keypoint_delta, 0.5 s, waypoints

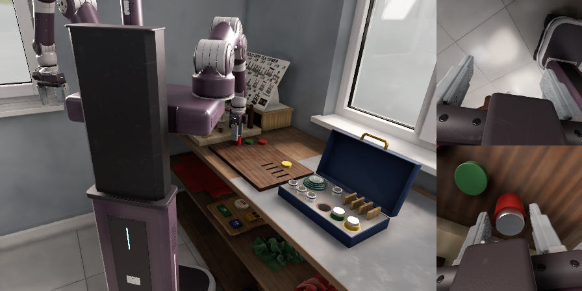R 108 582 1361, 0 100 0, -41 0 -91, 54. L -664 388 1208, 0 100 0, 97 0 -22, 94. Base. Camera 645, 1 42 91, 100 -3 0

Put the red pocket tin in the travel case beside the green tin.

R500500500478499451522499549 L500500500500500500500500500 B500500500
